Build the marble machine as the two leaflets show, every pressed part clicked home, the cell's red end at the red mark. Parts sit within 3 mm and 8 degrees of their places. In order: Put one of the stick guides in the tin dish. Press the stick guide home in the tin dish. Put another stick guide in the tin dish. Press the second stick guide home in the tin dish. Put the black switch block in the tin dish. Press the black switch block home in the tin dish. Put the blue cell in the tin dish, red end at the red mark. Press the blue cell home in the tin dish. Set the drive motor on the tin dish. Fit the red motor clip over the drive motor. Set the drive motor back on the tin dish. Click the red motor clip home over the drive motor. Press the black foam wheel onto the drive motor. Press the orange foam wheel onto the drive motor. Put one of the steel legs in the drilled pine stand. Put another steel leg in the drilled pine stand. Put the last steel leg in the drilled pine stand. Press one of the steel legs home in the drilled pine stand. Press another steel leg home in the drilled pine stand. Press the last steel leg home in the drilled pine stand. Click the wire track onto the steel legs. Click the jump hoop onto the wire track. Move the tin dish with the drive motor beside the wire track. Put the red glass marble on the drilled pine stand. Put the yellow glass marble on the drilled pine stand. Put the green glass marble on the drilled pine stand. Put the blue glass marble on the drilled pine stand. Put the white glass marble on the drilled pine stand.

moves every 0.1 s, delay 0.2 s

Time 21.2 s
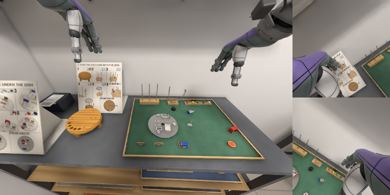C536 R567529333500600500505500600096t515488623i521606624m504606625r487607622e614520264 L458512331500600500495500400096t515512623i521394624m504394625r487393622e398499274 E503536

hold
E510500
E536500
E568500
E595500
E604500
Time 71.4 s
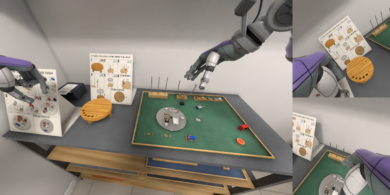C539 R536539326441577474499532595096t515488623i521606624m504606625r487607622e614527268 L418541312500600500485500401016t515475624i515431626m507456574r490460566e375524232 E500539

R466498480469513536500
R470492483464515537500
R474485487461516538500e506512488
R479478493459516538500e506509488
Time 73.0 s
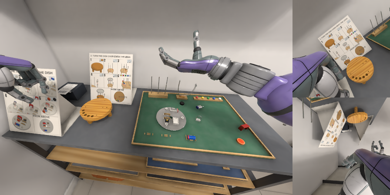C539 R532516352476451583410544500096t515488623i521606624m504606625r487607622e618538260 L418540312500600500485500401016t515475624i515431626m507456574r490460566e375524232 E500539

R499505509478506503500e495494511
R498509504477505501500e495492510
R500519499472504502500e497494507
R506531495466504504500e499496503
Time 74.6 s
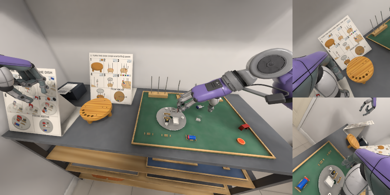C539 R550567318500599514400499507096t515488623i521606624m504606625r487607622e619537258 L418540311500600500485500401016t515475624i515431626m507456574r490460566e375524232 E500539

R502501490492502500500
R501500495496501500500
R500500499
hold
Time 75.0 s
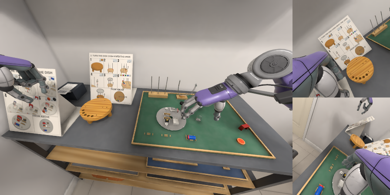C539 R551568312500600500401500510096t515488623i521606624m504606625r487607622e620537257 L418540312500600500485500401016t515475624i515431626m507456574r490460566e375524232 E500539

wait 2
Ri499500500m500493500r500499500
Ri497500500m500467494r500480501
Ri495500500m501444473r501448487
Ri495500500m502449457r502437457
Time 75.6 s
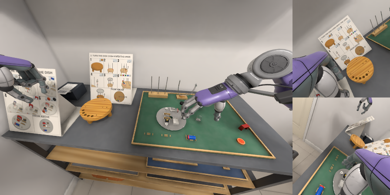C539 R551568312500600500401500510096t515488623i520606624m504595625r487602622e620537257 L418540312500600500485500401016t515475624i515431626m507456574r490460566e375524232 E500539

Rm502472461r502458447
Rm501492478r502486461
Rm501497492r501498486
Rm500500494r500500495
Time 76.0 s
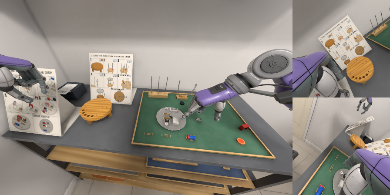C539 R551568312500600500401500510072t515488623i515605624m506544580r490540572e620537257 L418540312500600500485500401016t515475624i515431626m507456574r490460566e375524232 E500539

R500501500t500502501i500492502m500500496r500500497
R500509500t500507502i500487502
R501520500t500512501i500484501
R501536501t500513501i500488500
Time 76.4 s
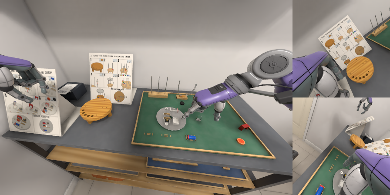C539 R551570312500600500401500510063t515492624i515595626m506543575r490540566e620538257 L418540312500600500485500401016t515475624i515431626m507456574r490460566e375524232 E500539

R501549501t500510500i500490500
R501545500i500488500
R501530500500500499500t500503498i500489500
R500516500t500508500i500496500
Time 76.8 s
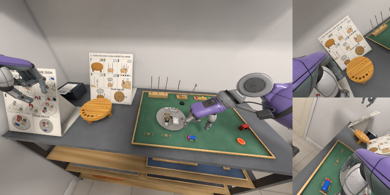C539 R552587313500600500401500510044t515504625i515582626m506543575r490540566e620543254 L418540312500600500485500401016t515475624i515431626m507456574r490460566e375524232 E500539

Rt500511500i500497500
Rt500511500
Rt500501499i500494499
Rt501517497i502479495m500500498r500501498
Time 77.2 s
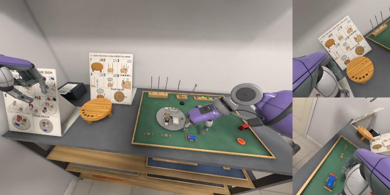C539 R552591313501600500401501510030t515515625i515575626m506543574r490540566e620544254 L418540312500600500485500401016t515475624i515431626m507456574r490460566e375524232 E500539

Rt500502500i500501500m500500499r500501500
Rt500502500m500500501r500500501
Rm500500501r500499501
hold
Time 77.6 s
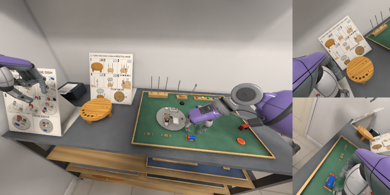C539 R552591313501600500401501510022t515520624i516571625m506543574r490541566e620544254 L418540312500600500485500401016t515475624i515431626m507456574r490460566e375524232 E500539

hold
R499502499
R499505497
R498510495
R497513494
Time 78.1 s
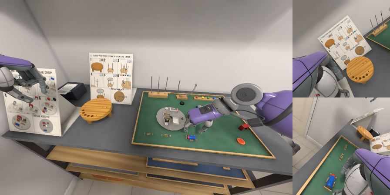C539 R552591312501600500401501510026t515519624i515575625m506543574r490540566e620544254 L418540312500600500485500401016t515475624i515431626m507456574r490460566e375524232 E500539

R497511495500500501500
R499507496
R500503498
hold
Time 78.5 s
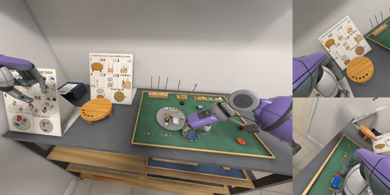C539 R551596310500600500401500510026t515519624i515575625m506543574r490540566e620545253 L418540312500600500485500401016t515475624i515431626m507456574r490460566e375524232 E500539

hold
Rt500505500i500495500
hold
Ri500495500
Rt500503500i500495500
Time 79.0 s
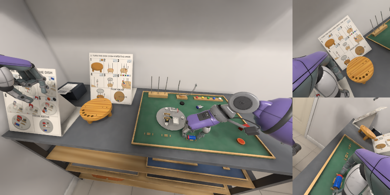C539 R551596310500600500401500510021t515522624i515572625m506543574r490540566e620545253 L418540312500600500485500401016t515475624i515431626m507456574r490460566e375524232 E500539

Rt500503500i500495500
Rt500498501i500499500
Rt500503500i500496499r500500499
Rt501508498i501492498m500500497r500500497
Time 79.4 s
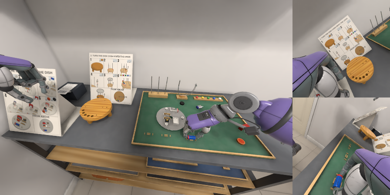C539 R551596310500600500401500510019t515523625i515570626m506543574r490540566e620545253 L418540312500600500485500401016t515475624i515431626m507456574r490460566e375524232 E500539

Rt501511497i501489497
Rm500500497r500500497
R500497500t500510498i501488497m500500497r500500497
R500490500m500500497
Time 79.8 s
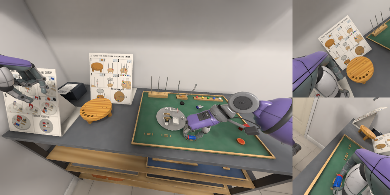C539 R551596310500600500401500510016t516524624i515568625m506543571r490540563e620545253 L418540312500600500485500401016t515475624i515431626m507456574r490460566e375524232 E500539

R500489500t500511498m500500497r500500497
R500494500m500500497r500501497
hold
Rm500500497r500501498
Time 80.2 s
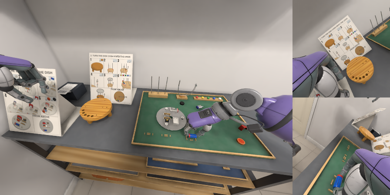C539 R551593310500600500401500510017t515524624i515567625m506543567r490540559e620544253 L418540312500600500485500401016t515475624i515431626m507456574r490460566e375524232 E500539

hold
R499497501499502500500m500501497r500501498
R499491503499507500500
R498483507500516500500
R497473511500526499500m500501499r500501499
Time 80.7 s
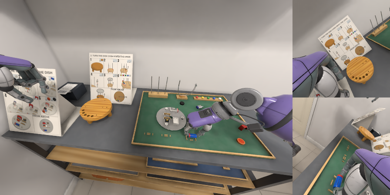C539 R550591310500600499401500515017t515524624i515567625m506544563r490542556e620544253 L418540312500600500485500401016t515475624i515431626m507456574r490460566e375524232 E500539

R496472514500532499500
R496478515500535500500e501490501
R496487515500536500500e499495504
R496495515500536500500e496500509
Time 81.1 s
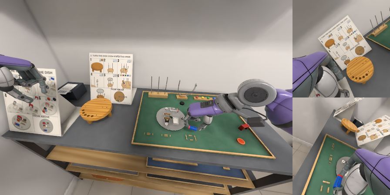C539 R549582315501600499414501551017t515524624i515567625m506545562r490543556e621540252 L418540312500600500485500401016t515475624i515431626m507456574r490460566e375524232 E500539

R495499515499536500500
R495500515499536500500
R495500516500536499500
R496500515500535499500
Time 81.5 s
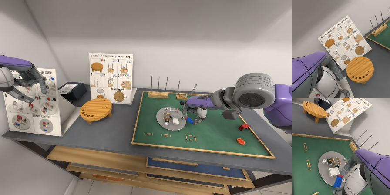C539 R547579323500600497459502591017t515524624i515567625m506545562r490543556e618541258 L418540312500600500485500401016t515475624i515431626m507456574r490460566e375524232 E500539

R496500515500536499500
R496501515500536499500
R495501515499536499500e471507534
R495501514499536499500e468503534
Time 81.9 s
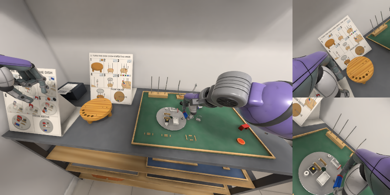C539 R546579330499600498511502599017t515524624i515567625m506545562r490543556e609546271 L418540312500600500485500401016t515475624i515431626m507456574r490460566e375524232 E500539

R495501514499535499500e469495532
R496501515499536499500e469485531
R496501515499536499500e469479529
R495501515499535499500e470471526
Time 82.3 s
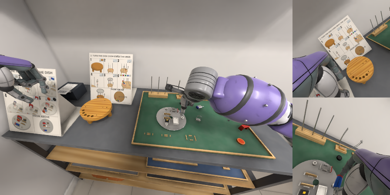C539 R544580336498600497561503579017t515524624i515567625m506545562r490543556e596544285 L418540312500600500485500401016t515475624i515431626m507456574r490460566e375524232 E500539

R496501515499536499500e469465524
R497500515500537499500e467466521
R496507515499538499500e464475518
R495518516499538499500e460484516
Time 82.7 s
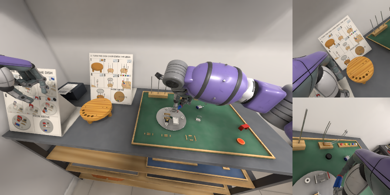C539 R542580342498600497590503542017t515524624i515567625m506545562r490543556e583531295 L418540312500600500485500401016t515475624i515431626m507456574r490460566e375524232 E500539

R496523514500533499500e463492513
R497520511501524500500e473497508
R499513506501514500500e484499504
Re493501502
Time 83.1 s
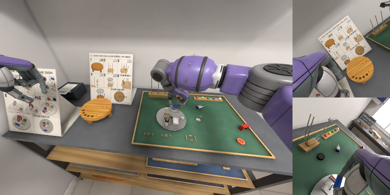C539 R540588348497600497599502488017t515524624i515567625m506545562r490543556e568527301 L418540311500600500485500401016t515475624i515431626m507456574r490460566e375524232 E500539

hold
hold
hold
R500500499
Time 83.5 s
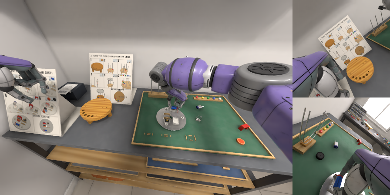C539 R540590349498600498599502484017t515524624i515567625m506545562r490543556e566527301 L418540312500600500485500401016t515475624i515431626m507456574r490460566e375524232 E500539

R500501498499501500500e499496500
R501503499e498495500
R500505500500500500500e497496501
R500506500e499498500
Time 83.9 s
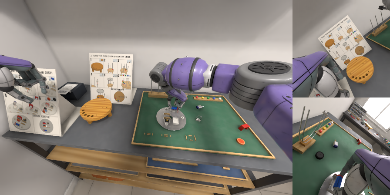C539 R540591349497600497598502483017t515524624i515567625m506545562r490543556e566526301 L418540312500600500485500401016t515475624i515431626m507456574r490460566e375524232 E500539

R500506499e498499501
R500505500e498496500
R500506500t500509498i501492498e498496500
Rt500503500i500497500
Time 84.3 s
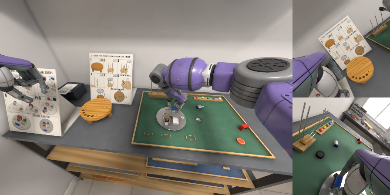C539 R540592349498600498599502483018t514524624i515568625m506545562r490543556e565524302 L418540312500600501485500401016t515475624i515431626m507456574r490460566e375524232 E500539

Rt501500500i500501500
Rt501499500i500501500
Rt501499500i500502500
Rt500499499i500503500
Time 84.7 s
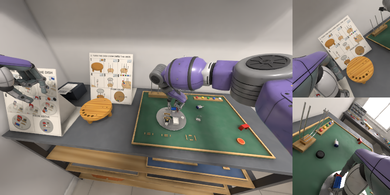C539 R540592349498600498599502483021t515521624i515568624m506545562r490543556e565523302 L418540312500600500485500401016t515475624i515431626m507456574r490460566e375524232 E500539

Rt500497500i500506501
Rt500496500i500507501
Rt500498500i500507501
Ri500508501
R501503500i500508501
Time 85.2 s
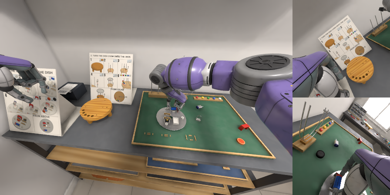C539 R540592349498600498599502483025t514518624i515569624m506545562r490543556e565523302 L418540312500600500485500401016t515475624i515431626m507456574r490460566e375524232 E500539

R501496500i500509501
R499487500i500504501e500489499
R494487501i500499500m500499505r500498504e495486499
R489495502501500501500i500497500m500498507r500497506e491493501
